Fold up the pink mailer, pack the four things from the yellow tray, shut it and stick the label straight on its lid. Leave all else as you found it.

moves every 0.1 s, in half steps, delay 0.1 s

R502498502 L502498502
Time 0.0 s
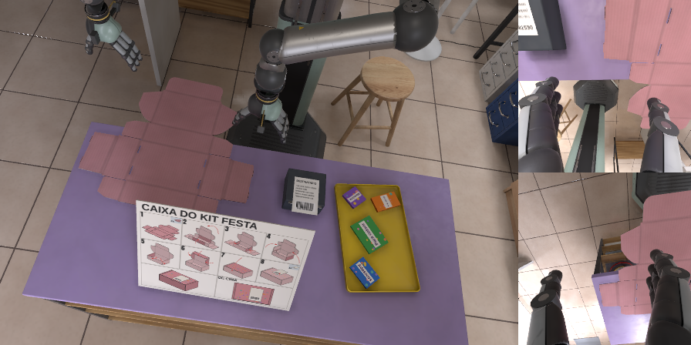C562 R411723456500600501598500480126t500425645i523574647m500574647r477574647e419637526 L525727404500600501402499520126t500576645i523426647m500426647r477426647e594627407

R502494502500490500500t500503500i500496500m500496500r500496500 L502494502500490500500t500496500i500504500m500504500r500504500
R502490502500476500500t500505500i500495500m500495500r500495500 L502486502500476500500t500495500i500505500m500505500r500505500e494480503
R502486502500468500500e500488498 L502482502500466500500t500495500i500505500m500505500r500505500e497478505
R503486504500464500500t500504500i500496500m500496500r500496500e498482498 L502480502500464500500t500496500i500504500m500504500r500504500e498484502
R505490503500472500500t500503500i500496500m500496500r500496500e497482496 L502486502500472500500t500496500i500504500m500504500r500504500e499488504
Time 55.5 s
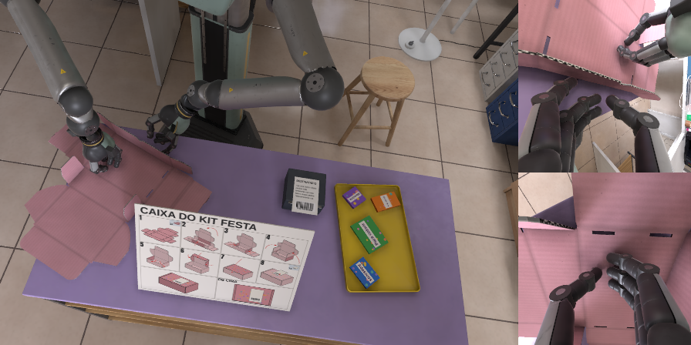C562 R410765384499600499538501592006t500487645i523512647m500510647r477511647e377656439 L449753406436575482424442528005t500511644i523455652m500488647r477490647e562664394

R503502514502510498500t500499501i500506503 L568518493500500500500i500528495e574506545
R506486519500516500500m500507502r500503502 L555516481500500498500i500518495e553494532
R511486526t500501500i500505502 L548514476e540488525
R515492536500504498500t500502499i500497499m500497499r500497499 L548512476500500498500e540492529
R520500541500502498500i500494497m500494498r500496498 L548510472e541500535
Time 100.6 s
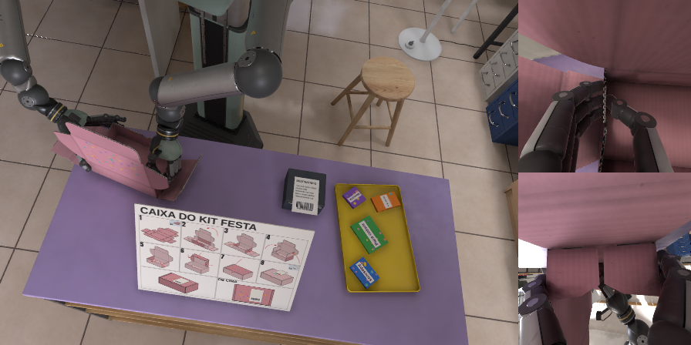C562 R408759397578554470536500593126t500411636i523579643m500581642r477596634e340681486 L455756370486584447406506534000t500508645i523492646m500493646r477495646e518647385

Rt500505503i500494503m500495503r500497502
Rt500505503i500494502
Rt500506503i500493503m500494503r500498501
Rt500507504i500492503m500493503r500497501
Rt500507504m500493503
Rt500509505i500490504m500491504r500496502
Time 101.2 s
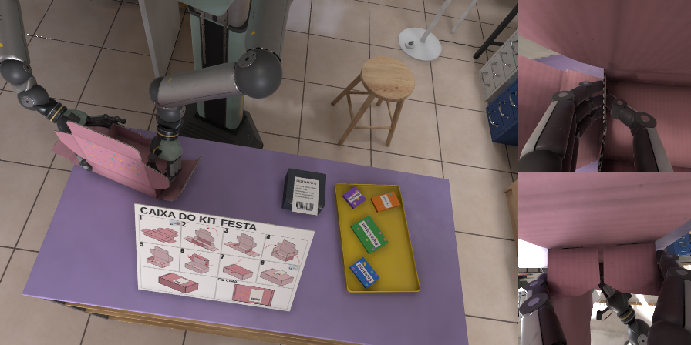C562 R408759397578554470536500593126t500413637i523578644m500579643r477589637e340681486 L455756370486584447406506534000t500508645i523492646m500493646r477495646e517647385

Rt500510506i500489505
Rt500511506i500488505m500491504r500497502 Lt500482490i500513494m500508496r500511495
Rt500512506i500487504m500490504r500497501 Lt500494497i500504498m500503499r500504498
Rt500514507i500486505m500489505r500496502 Lt500501500i500499500m500499500r500499500
Ri500485505m500488505
L500498502t500501500
Rt500516508i500484506r500498501 Li500500499m500500499r500500499
Lt500503499i500498499m500498499r500498499
Rt500518508i500483506m500487505r500497501 Lt500507500i500494500m500493500r500491500
Ri500482506m500486505r500497501 Lt500509500i500491499m500489500r500487499
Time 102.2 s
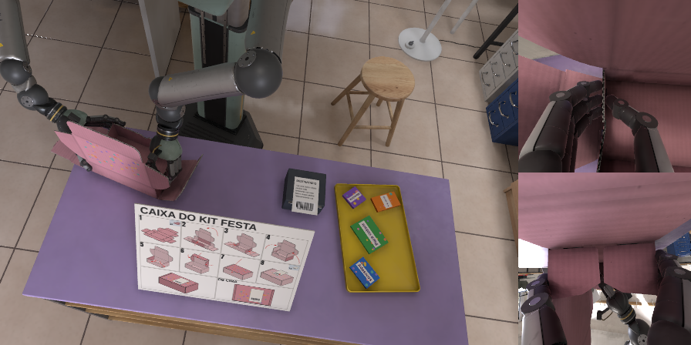C562 R408759397578554470536500593126t500413638i523577645m500579644r477584640e340681486 L455756371486584447406506534004t500511644i523487646m500489646r477491647e517647385

R502500502 Li500493500m500492501r500490500
Rt500519508i500480506m500485505r500498501 Li500497500m500497500r500496500
Rt500520509r500497501 Li500501500
Lm500501500
R500500502500500500500t500522509i500479506 Li500501500
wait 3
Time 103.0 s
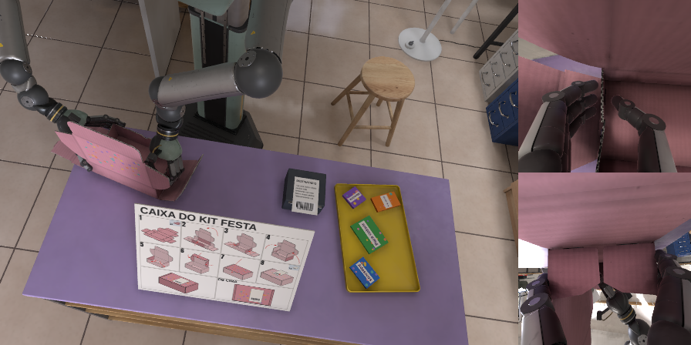C562 R409759397578554470536500593126t500414638i523577645m500577644r477581641e340681486 L455756370486584447406506534020t500519645i523482646m500482646r477482646e517647385

Rt500521509r500497502
Lt500503500i500498500m500498500r500498500
L502490502t500506500i500495500m500494500r500495500
L503476504500502502500t500509500i500491500m500491500r500491500
L509436517507506513500t500511500i500489500m500489500r500489500
L518394529512510522500t500510500i500491500m500491500r500491500
R502500502 L527374533519512523500r500494500
L534378528526514519500e642434537
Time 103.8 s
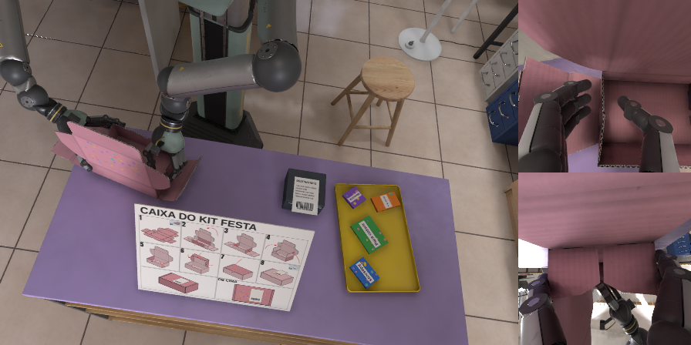C562 R408759397578554470536500593126t500413638i523577645m500577644r477581641e340681486 L456744374477584452408497538042t500530645i523471646m500471646r477471647e530639385

Rt500520509i500478507m500487505r500496502 L549422503531514521500e663470554
L565462479536514528500e677518569
L575486469537514532500e658546577
L588498458540516537500e632560580
L600516450545518542500
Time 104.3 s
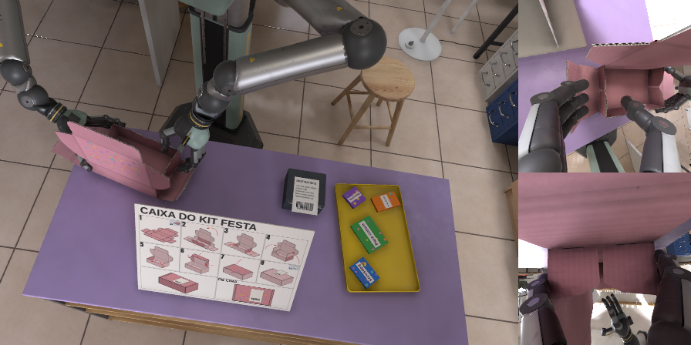C562 R409759397578554470536500593126t500413637i523577645m500577644r477580641e341681486 L470725373453586480417465544048t500534645i523468646m500468646r477468646e572635400

L603542445545516542500
L599566444540514539500
Rt500520509i500479506m500489505r500496502 L568592464528512527500
L527610493513506512500
L501582506505502503500
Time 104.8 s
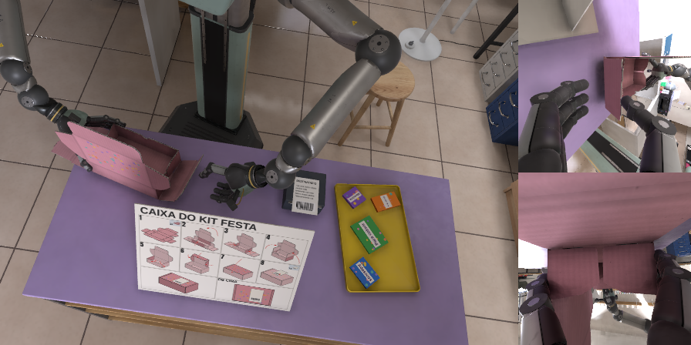C562 R409759397578555470536500593126t500413637i523576645m500577644r477580641e341680486 L494739360426565517442426534048t500534645i523468646m500468646r477468646e583649407

L497532507
L497502505
hold
hold
hold
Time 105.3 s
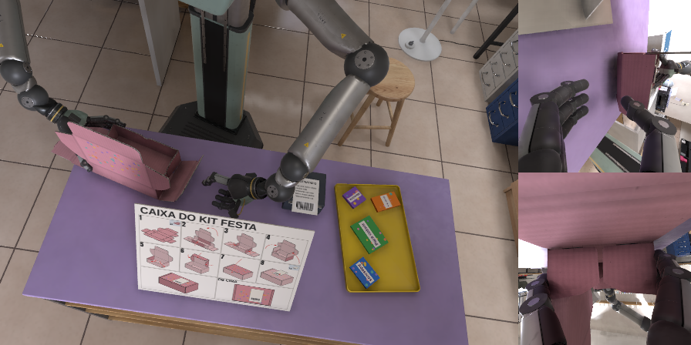C562 R409759396578554470536500593126t500413637i523576646m500578645r477580641e341680485 L494750361425564519444424533048t500534645i523468646m500468646r477468646e579654404

hold
hold
L500496502
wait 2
Rt500519508i500478506m500489504r500495502 L491452506490500500500
L480406510477498498500
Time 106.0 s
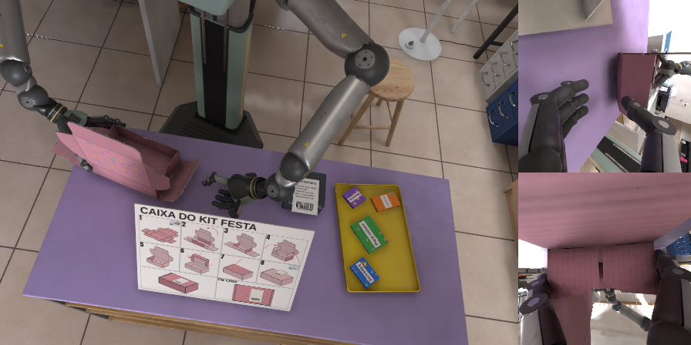C562 R409759396578554470536500593126t500413637i523576646m500578645r477580641e341680486 L494749361425564519444424533048t500534645i523468646m500468646r477468646e579654404

L461396520467496496500
L445414529464496495500
L425430533466496494500e511480512
L410448532471496496500e485482487
L396466531e464486460
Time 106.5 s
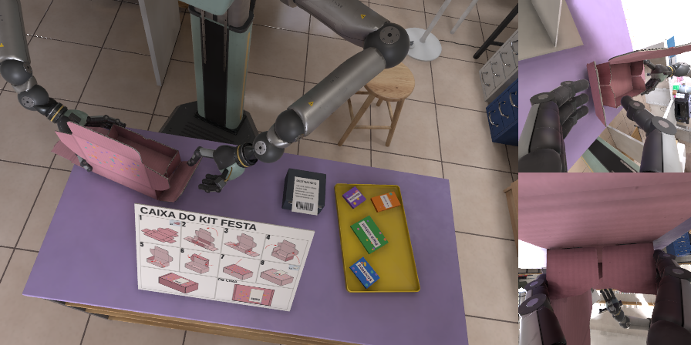C562 R409759397578554470536500593126t500412637i523575646m500577645r477579642e341681486 L480725367428569496439440552048t500534645i523468646m500468646r477468646e588646412

L401486524496498501500e443488446
Rt500520509m500491503 L428494498e444490452
L462496471498500500500e457492466
L483498465
L490498471
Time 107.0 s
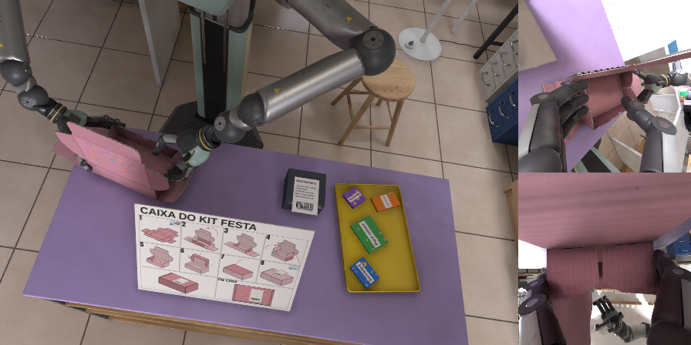C562 R409759397579554470536500593126t500412637i523575646m500577645r477579642e341681486 L461722367428569492438442554048t500534645i523468646m500468646r477468646e578644403

L495498483
L500498500i500499501
L519498525
L541498543
L571502529i500499500
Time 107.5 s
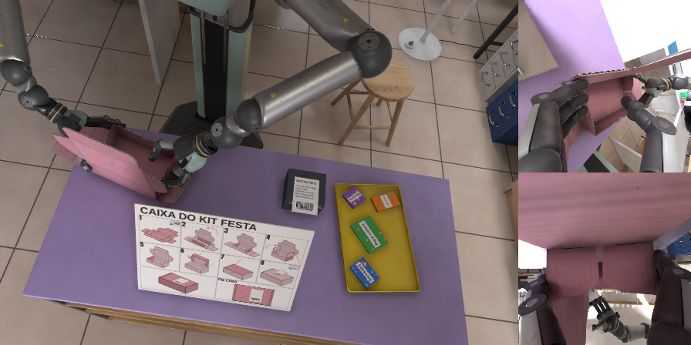C562 R409759396578554470536500593126t500412637i523575646m500577645r477579642e341681486 L461722365428569492439443554048t500534645i523468647m500468646r477468646e577644402

Rm500493503 L596508504502500502500
L601526484515502501500
L589544476527506503500
L572564474536506505500e482508481
L552578476536506507500e461510457
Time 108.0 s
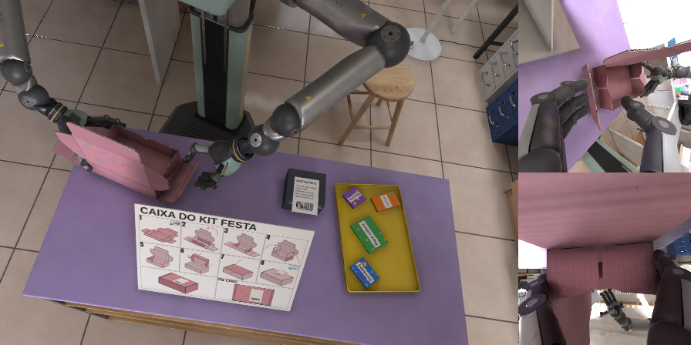C562 R409759397578554470536500593126t500412637i523576646m500577644r477579642e341681486 L486730364427568502441434547048t500534645i523467647m500468646r477468646e588648412

L525592483530506506500e445528446
Ri500478506r500495502 L505596495522504506500
L498564502513502502500
hold
hold
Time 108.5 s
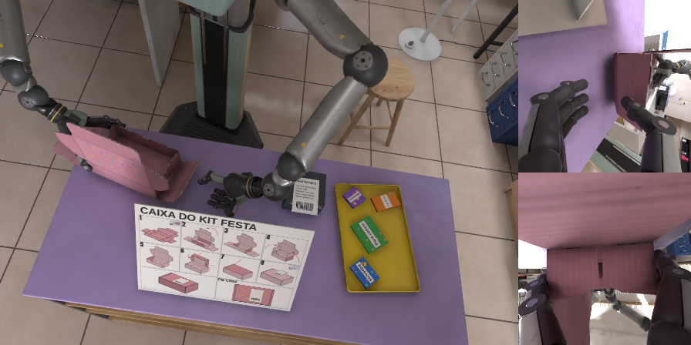C562 R409759396578554470536500593126t500412637i523576646m500577644r477578642e341681486 L491750361424562520446423534048t500534645i523467647m500468646r477468646e578654403

hold
L464508513499500506500
L427518524498502513500t500502500i500499500m500498500r500498500
L409518536496504513500
L412504540490502510500
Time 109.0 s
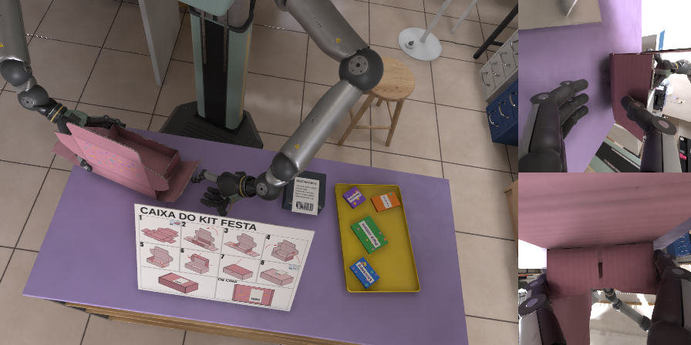C562 R409759397578554470536500593126t500412637i523576646m500577644r477578642e341681486 L483752364422559520449421535049t500534645i523467647m500468646r477468646e575657401

L426488537485500509500t500504500i500497500m500497500r500497500
L443476532483498507500
Ri500477506m500494502 L451470530478498502500t500504500
L454470527475496497500t500501500i500501500m500500501r500501500
L456480525472492491500t500500501m500501500
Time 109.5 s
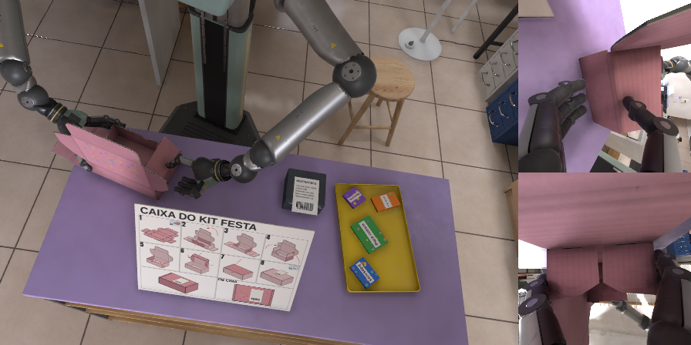C562 R409759397578554470536500593126t500412637i523575646m500577644r477578642e341681486 L464748373418556511455425547055t500537645i523465647m500465646r477464646e574659401

L465492521471490485500t500499500i500502500
L477500517471486479500i500501500e486488489
L483506509475484476500t500495500i500503500m500503500r500502500e480484483
L489504504483486477500t500494500r500503500
L491504504489486476500m500503500
